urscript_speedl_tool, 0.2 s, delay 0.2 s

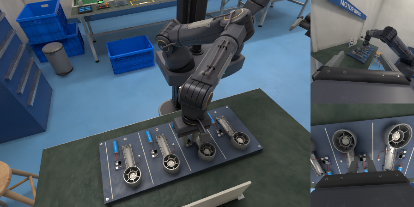R 89 547 335, 0 100 0, -95 0 -30, 25. L 552 329 632, -75 7 -65, -65 -21 73, 110. Base. Camera 575, -4 72 69, 100 6 0

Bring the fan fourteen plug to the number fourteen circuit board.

speedl(in_tool([-0.002, -0.158, 0.007, 0.00, -0.17, 0.00]), a=5) # right
rq_move(218) # right
speedl(in_tool([0.000, 0.000, 0.000, 0.00, 0.00, 0.00]), a=5) # left
rq_move(0) # left
set_base([0.000, 0.000, 0.00])
